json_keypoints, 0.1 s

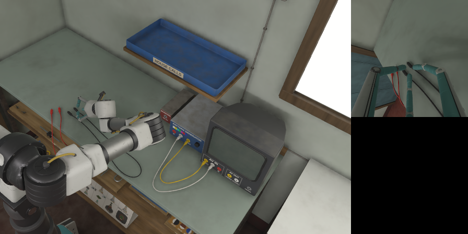R 524 272 42, 11 77 -63, -8 -62 -78, 22, tips 0 -18 199, 15 9 200, -15 9 199. Base. Camera -183 -690 1283, 58 34 -74, 57 -81 8
{"arm": {"points": [510.7, 179.6, 117.9, 525.3, 285.0, 58.5, 521.8, 258.9, 26.0], "thumb": [0.0, -17.6, 199.3], "index": [14.8, 8.6, 199.7], "middle": [-14.9, 8.8, 199.3]}, "base": [0.0, 0.0, 0.000]}

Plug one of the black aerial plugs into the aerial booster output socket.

{"arm": {"points": [511.5, 198.3, 109.3, 528.4, 303.4, 50.0, 524.3, 277.4, 17.5], "thumb": [0.0, -17.5, 199.1], "index": [14.9, 8.8, 199.6], "middle": [-14.9, 8.9, 199.3]}, "base": [0.0, 0.1, 0.000]}
